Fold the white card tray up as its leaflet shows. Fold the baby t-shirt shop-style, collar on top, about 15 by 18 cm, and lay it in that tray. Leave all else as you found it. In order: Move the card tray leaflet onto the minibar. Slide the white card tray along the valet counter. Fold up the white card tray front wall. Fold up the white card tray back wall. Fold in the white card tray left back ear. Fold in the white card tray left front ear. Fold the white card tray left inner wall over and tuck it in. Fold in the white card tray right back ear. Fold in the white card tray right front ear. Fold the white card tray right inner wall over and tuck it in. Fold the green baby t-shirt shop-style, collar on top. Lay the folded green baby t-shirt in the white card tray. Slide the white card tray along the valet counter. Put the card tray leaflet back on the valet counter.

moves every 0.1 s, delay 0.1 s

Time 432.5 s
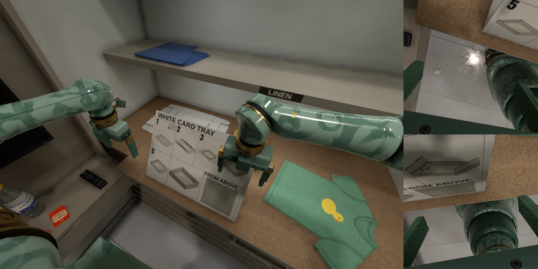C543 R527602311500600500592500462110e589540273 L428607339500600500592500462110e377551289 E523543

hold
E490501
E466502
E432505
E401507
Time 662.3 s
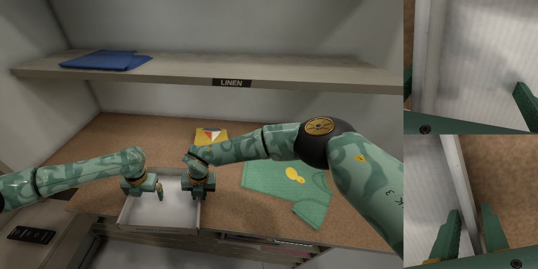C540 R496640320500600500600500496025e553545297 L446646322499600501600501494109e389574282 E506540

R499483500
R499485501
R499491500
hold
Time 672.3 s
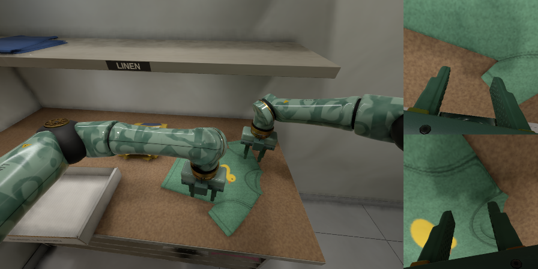C540 R547617348498600500596502471041e585537290 L504616306498600500598502480047e436555306 E506540

R507502510501500501500 L537501497500503501500
R507503510 L537501498501503500500e538505496
R507503510500500501500 L537501498501502500500e537506494
R507502510501500501500 L537502497500502500496
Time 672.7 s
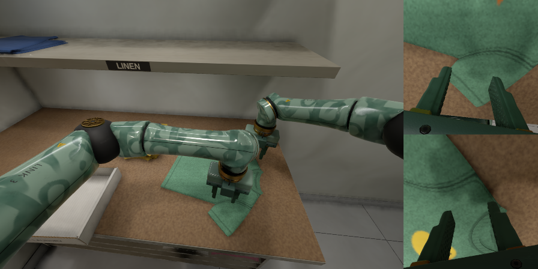C540 R550618352497600500596503471041e584539291 L520617306496600500597504475047e453556304 E506540

R507503509501500501500 L535504498501503500500
R506504508 L531507498501503500500
R504506507 L524510499
R502507505 L516512499500501500500
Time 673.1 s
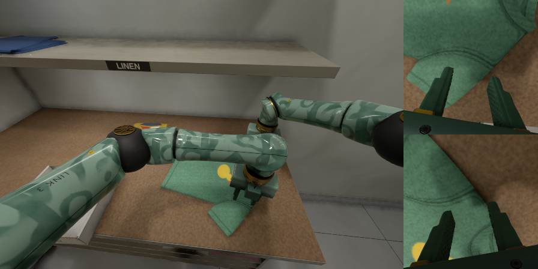C540 R553620356496600501596505471041e581542292 L535619305495600501596505472043e467558300 E506540

R501506502 L509511499
R501504500 L503509500
R500502500 L500505500
hold
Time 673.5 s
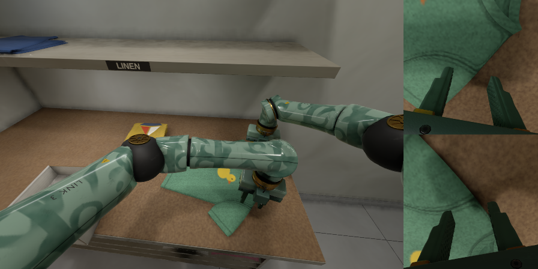C540 R554622357496600501596505471041e580544292 L538623305495600501596505471043e469561298 E506540

R499500499500500501500
R500499499
hold
R500499500
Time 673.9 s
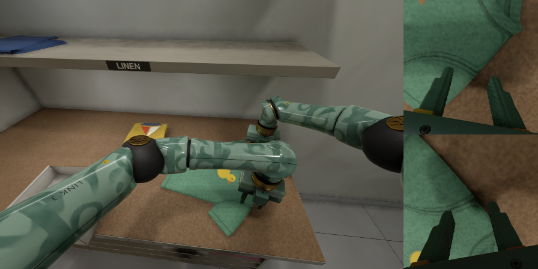C540 R554622358495600501596505471041e581544292 L538623305495600501596505471043e469561298 E506540

hold
L499499499
hold
hold
hold
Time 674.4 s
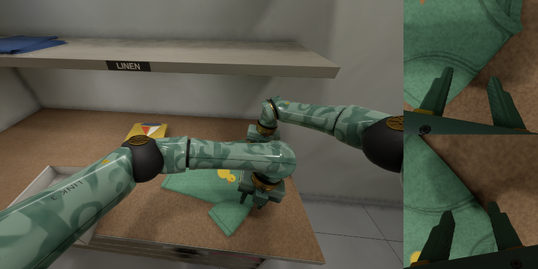C540 R554622358495600501596505471041e581544292 L538623305495600501596505471043e469560299 E506540

R500503499 L500503499
R500507499 L500507499
R500510500 L500510499
R500509500 L500510499
R500508499 L500509500
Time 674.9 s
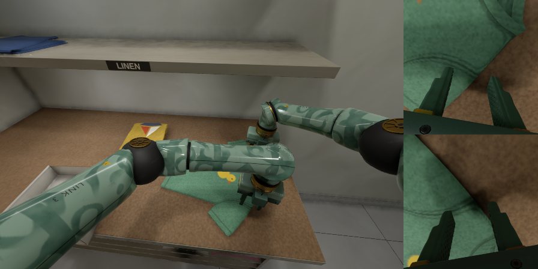C540 R554626358495600501596505471041e580547292 L538627305495600501596505471043e469563298 E506540

R500507499 L500507500
R500505500 L500505499
R499504500 L500504499
R499503500 L500503500
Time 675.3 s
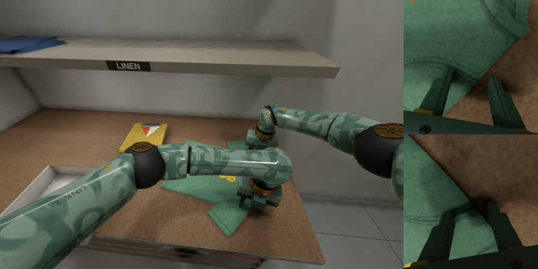C540 R554629358495600501596505471041e579549292 L538630305495600501596505471043e469564297 E506540

R500502499 L500502499
hold
R500502499500500500503
hold
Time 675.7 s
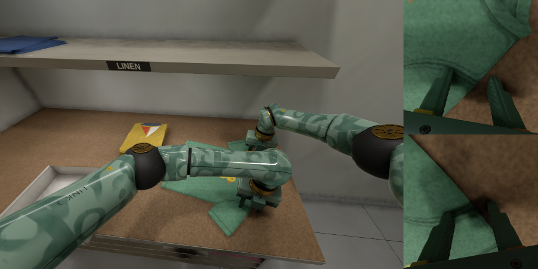C540 R554629358495600501596505471041e579549292 L538630305495600501596505471043e469565297 E506540

hold
R501502499
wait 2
R500502500500500500494 L499501500500500501495
R499502500500500500489 L497501500500500501490
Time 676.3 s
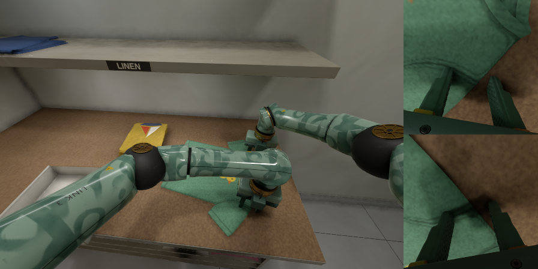C540 R553629358495600501596505471043e579549292 L538630305495600501596505471038e470565297 E506540

R498502500 L496501501
R497502500500500500495 L496501501500500500495
R496502501 L496501501
R496502501500500500495 L496501501500500500494
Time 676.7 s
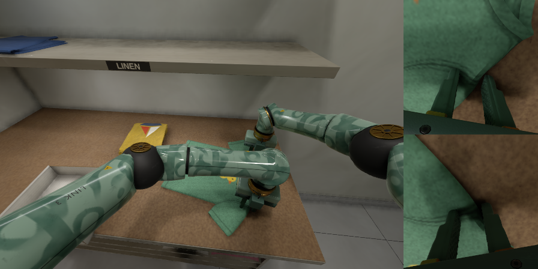C540 R553629358495600502596505471027e578549293 L537630305495600501596505471028e468565298 E506540

R496502500 L496501501
R497502500500500500496 L497501501500500500496
R496502501 L497501501
R496502500499500500495 L497501501500500500495
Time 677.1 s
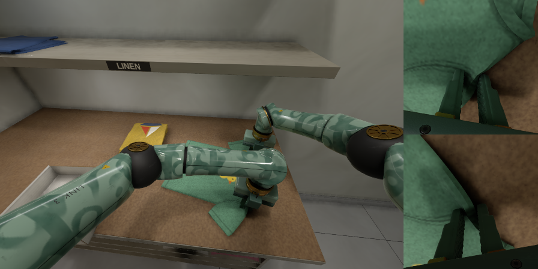C540 R551629359495600502596506471017e577550293 L535630306495600501596505471018e467565298 E506540

R496502500 L496501501
R497502500500500500496 L496501501500500500496
R496502501 L496501501
R496502501500500499495 L496501501500500501495
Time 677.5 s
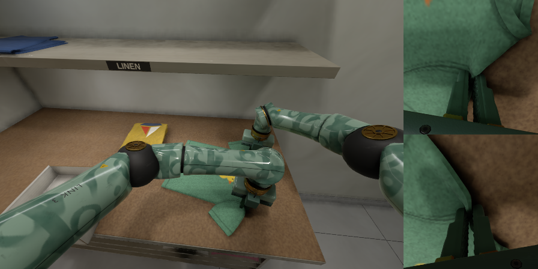C540 R550629359495600501596506471008e575550293 L534630306495600501596505471008e466565299 E506540

hold
R497502500 L498502501
hold
hold
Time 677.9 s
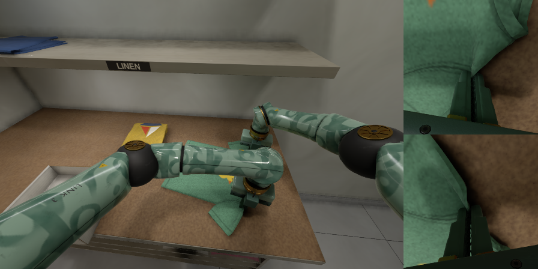C540 R549629359496600501596505471004e574550294 L534630306495600501596506471003e465564299 E506540

hold
R497500498 L497499499500500499500
R495497496 L494496497
R492491493499500498500 L491491494499500498500
R489484490499501497500 L487485490499500498500
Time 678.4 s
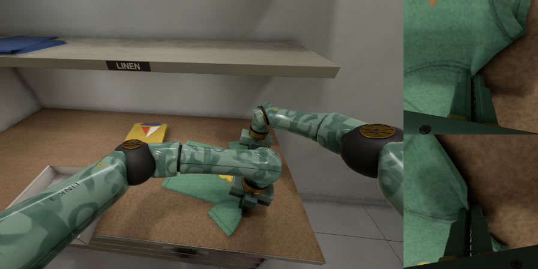C540 R548628358496600501596504471004e575548293 L532629305496600501596504471003e462564300 E506540

R486480487499502497500 L484481488499501498500
R486479485499502498500 L482480486499503498500
R486479483499503499500 L480479486499504499500
R486480483499504500500 L479480486499504500500
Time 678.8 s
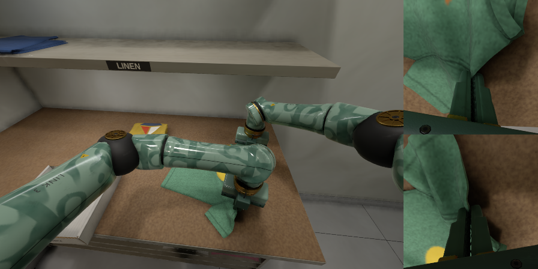C540 R542620352500600500595500469004e578539293 L525621300500600501595500469003e452559304 E506540

R487480482500505500500 L479480486499504500500e480489505
R488479482500505500500 L479480486500505500500e481490504
R489478483499506500500 L479479488500507500500
R491478483498508501500 L479478490501508500500
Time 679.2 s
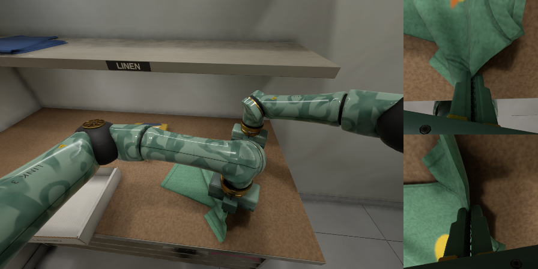C540 R537611345500600500592500462004e581532291 L516612294501600501592500462003e443554306 E506540

R494477484498509502500 L480477493501509500500
R496476484498510502500 L481476495501510499500
R498475484497511502500 L482476497502511499500
R500475484497512502500 L482475499502512499500
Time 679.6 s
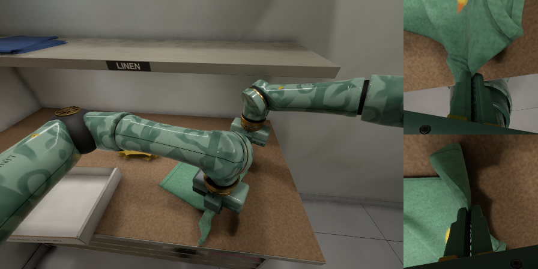C540 R535601338498600498586501449004e585525289 L507602292503600502586499450003e435546307 E506540

R500474484497513502500 L482474500502513499500e479489499
R500474484497513502500 L482474500502513498500
R500474484497513502500 L482474499502513498500
R500474484497513502500 L482474499503513499500
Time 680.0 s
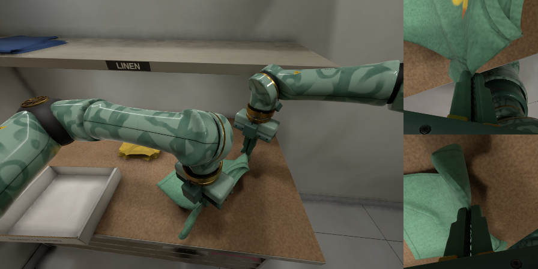C540 R535590332494600495575501434004e591519285 L500591292507600505575498434003e425541306 E506540

R500474484497512502500 L482475499503513499500
R500476483497512502500 L483476499502513498500
R499476481497513503500 L484477498502513498500
R499477480498513503500 L485477497502512498500
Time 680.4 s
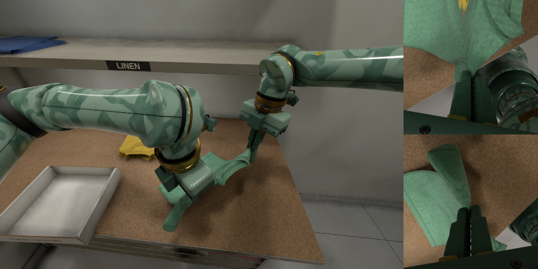C540 R535580325489599492561500421004e596514280 L492580292511599508561499421003e416536303 E506540

R499478478498512504500e514489486 L487478497501512497500e482497493
R498479476498512504500 L488479497501512497500e483501494
R497480475498512504500 L488481496501512497500
R497481474498512504500 L489481495502512496500
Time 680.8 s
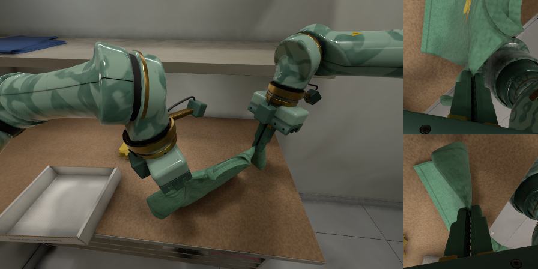C540 R534571315483598493545501411004e602510274 L486571291517598508546499411003e408535300 E506540

R498480474498512504500 L490480496502512496500
R498480474498512504500 L489481495501513496500
R497480474498512504500 L489481495501513496500
R496481474498512504500 L490482495501512497500
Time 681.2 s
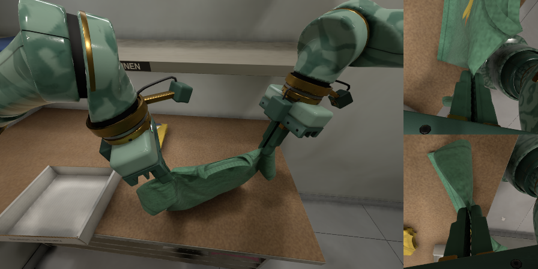C540 R533562304476597494528501404004e609508267 L482563289525597506528499404003e401535297 E506540

R497483473498512504500 L491483494501511497500
R497485472498511505500 L492484492501511496500
R497486472499510505500 L492487491501511496500
R497488471499510504500 L493489489500510497500
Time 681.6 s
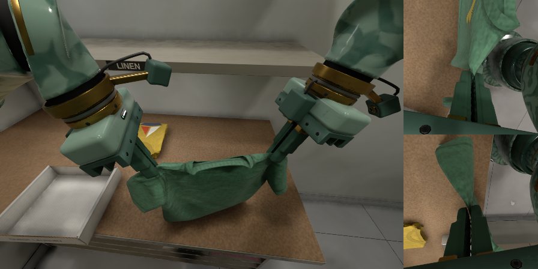C540 R532555293468595497511501401004e615508260 L478556286531595504512500401003e396535294 E506540

R496490470499509503500e510496483 L495491487500509497500
R496492470499509503500 L496492487500509497500
R497493473499508504500 L496493488500508497500
R497494477500507503500 L497494489500507497500
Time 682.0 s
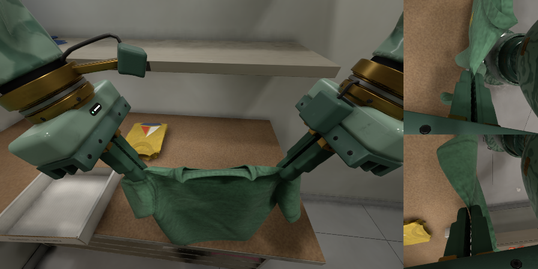C540 R530551280464593501497500400004e619507253 L476552281536593499498500400003e393535292 E506540

R498496483500504502500 L498496492500505498500e500505500
R499497490500502501500 L498498496500503499500e500504500
R500499495499501501500 L499499498
R500499498
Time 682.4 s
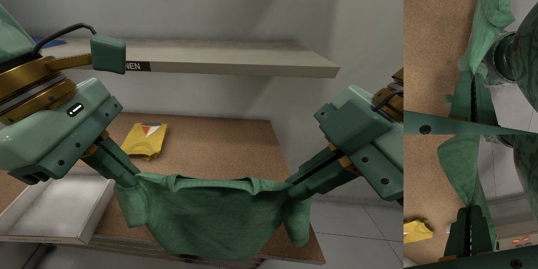C540 R530550274461592503492500400004e621507251 L475551279539592497492500400003e393536292 E506540

hold
hold
hold
hold
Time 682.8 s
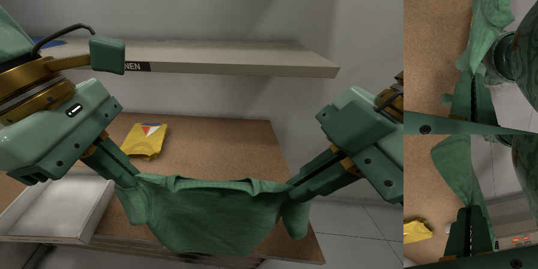C540 R530549274461592503491500400004e621507251 L475551279539592497492500400003e393536292 E506540

hold
hold
hold
hold
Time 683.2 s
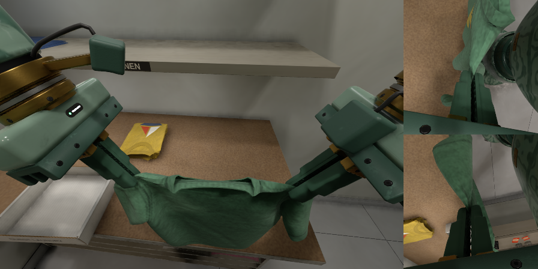C540 R530549274461592503491500400004e621507251 L475551279539592497492500400003e393536292 E506540

hold
hold
hold
hold
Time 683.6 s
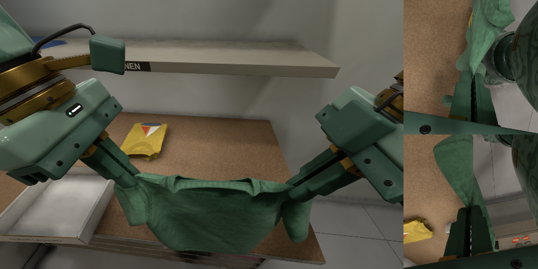C540 R530549274461592503491500400004e621507251 L475551279539592497492500400003e393536292 E506540

hold
hold
hold
hold
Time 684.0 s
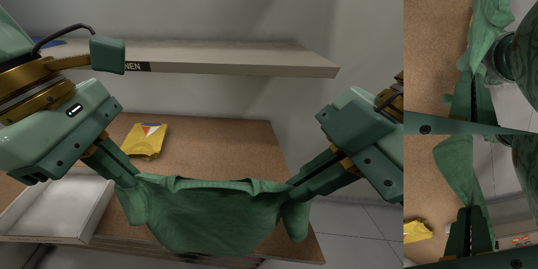C540 R530550274461592503492500400004e621507251 L475551279539592497492500400003e393536292 E506540

hold
hold
hold
hold
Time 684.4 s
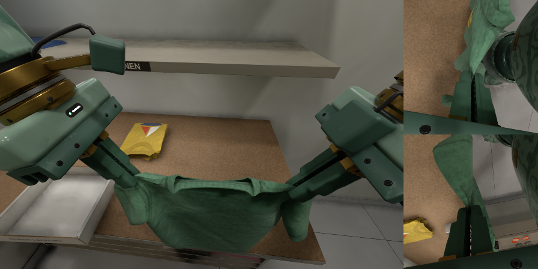C540 R530550274461592503491500400004e621507251 L475551279539592497492500400003e393536292 E506540

hold
hold
hold
hold
hold
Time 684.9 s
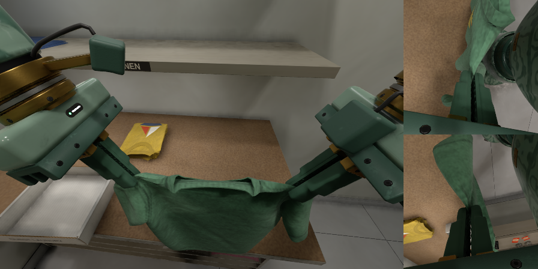C540 R530550274461592503491500400004e621507251 L475551279539592497492500400003e393536292 E506540

hold
hold
R500503498 L500502498
R500506496500500499500 L500506496
R500511496 L500511496500501501500
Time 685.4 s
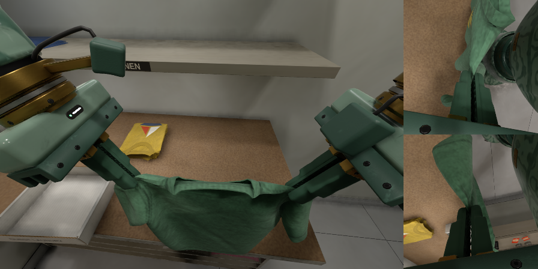C540 R530551273461592503492500400004e621507251 L475552278539592497492500400003e393537292 E506540

R499515497500500498500 L499515498500500502500
R500518503501501498500 L500518503500500502500
R501519510501501498500 L500519510501500502500
R502518517501500498500 L501519517501500502500
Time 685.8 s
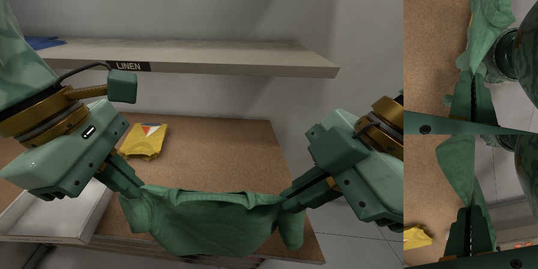C540 R530558275463593504491501400004e620509254 L475559279536593497491500400003e393542292 E506540

R503518521501500497500 L502517522502500502500
R503518523501500497500e494501510 L502517523502500502500e505518502
R502517523501500498500 L502517523502500502500e505518502
R502517523502501498500 L502517523502500502500e505517502
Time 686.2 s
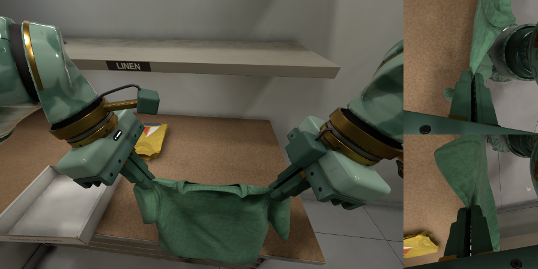C540 R531566284467594504492501400004e618511258 L476567289533594499491502400003e395549293 E506540

R503517522502501497500 L502517523502500502500
R503517523 L501517523502500502500
R503517523501500498500 L501517522501499502500
R503517522501500497500 L502517522501499502500
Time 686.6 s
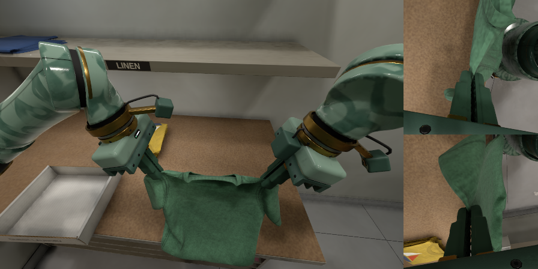C540 R532574294470595506491503400004e615513263 L477575299530595501491503400003e397556293 E506540

R502517522501500497500 L502517523502500502500
R502517523502500497500 L502517523502500502500
R503517523 L502517523502500502500e510516501
R503517522501501498500 L502516523502500503500e510516501
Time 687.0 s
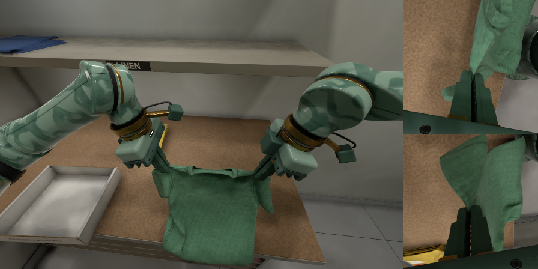C540 R533581304473596507492505400004e612516269 L477583309527596503491505400003e400562294 E506540

R503518522501501497500 L502516522
R502517522502500497500 L502517522502500502500
R502517522501500497500 L502518522502500503500
R503518522500501497500 L502518522501500503500
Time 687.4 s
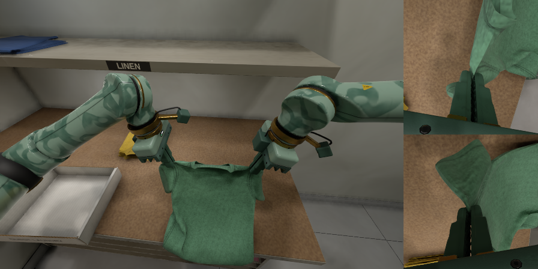C540 R534589314477597508492506401004e608519274 L478591319523597504491506401003e405567294 E506540

R503519521500501497500 L502518522501500503500
R503519521501500497500 L501518522501499503500
R502518521501500497500 L502518521501499503500
R502518521500500497500 L502517521501500503500e515514501
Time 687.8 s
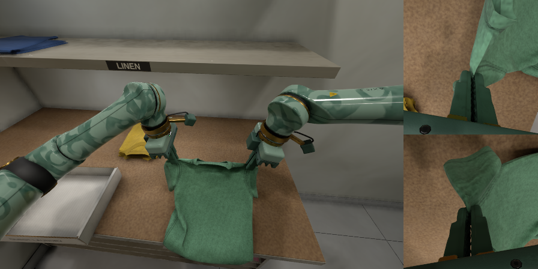C540 R534598323481598508492507401004e602523279 L479599328519598505491506401003e410572295 E506540

R502519521500501497500e485508512 L502517521501500503500
R503519521500501497500e485507511 L502518521501500503500
R502517521501500497500 L502518521501499503500
R502518521501500497500 L502518521501499502500
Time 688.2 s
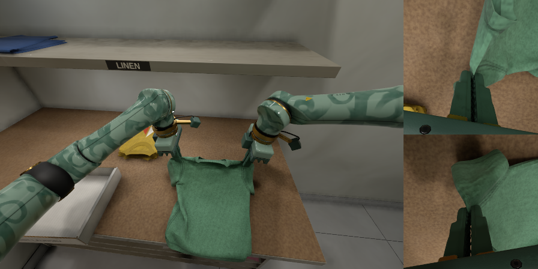C540 R535606332486599508491506401004e596526284 L480607337514599505491506401003e417577295 E506540

R503519521500500496500 L502518522501500502500
R503518521500501496500 L502518522501500503500
R502518521500501497500 L502518522501500503500
R502519521500500497500 L503517521501500503500
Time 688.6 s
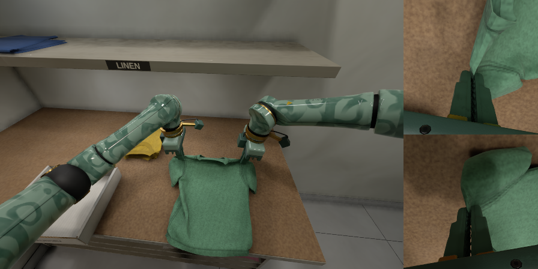C540 R536614342491599507491506401004e588532289 L481615347510599505491506401003e425579296 E506540

R503518521500500496500 L502517521501499503500
R503518522500500496500 L503517522501499504500
R502517521500501496500 L503516522501500504500
R502515519500501496500 L502514520501500504500
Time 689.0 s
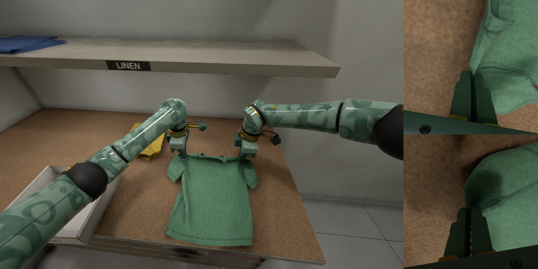C540 R537622351496600506491505401004e578540293 L482624356504600505491505401003e435579298 E506540

R502513517500500496500 L502511517500499503500
R501509512500500497500 L501508512500499503500
R501505507500500498500 L501504508501500502500
R501502503
